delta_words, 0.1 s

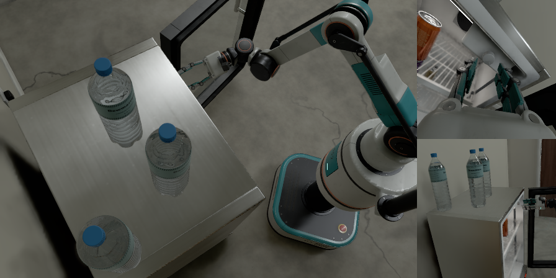R 0 1090 695, -87 14 -48, -48 -50 72, 50. Camera 1995, 7 92 39, 100 -8 0

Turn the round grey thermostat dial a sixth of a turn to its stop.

R left 15 down 1 near 9 tipnear 2 ccw 1 tipleft 2 close 3
